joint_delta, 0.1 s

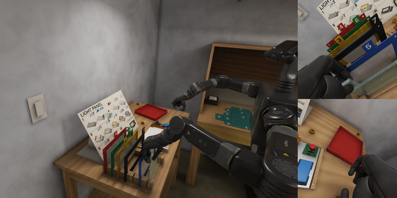R joints 86 39 -91 105 48 -82 84, 525 -159 121, 1 0 -100, 97 -25 1, 18, tips 17 24 107, 17 70 107, 6 43 74, -10 41 66, -22 39 59. L joints 67 85 -66 111 66 -61 38, 447 433 150, 0 0 -100, -99 -11 0, 2, tips 15 -40 124, 20 -58 126, 4 -58 125, -12 -52 122, -27 -54 110. Torso joints 359. Base. Camera 217 967 656, 41 -83 -37, -88 -47 6

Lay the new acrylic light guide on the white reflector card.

R500500500500500500500501t500500500i500500500m500500500r500500499l500500500 L527495526498526453483498t503479491i500513495m500507497r500500500l500500500 B500500500
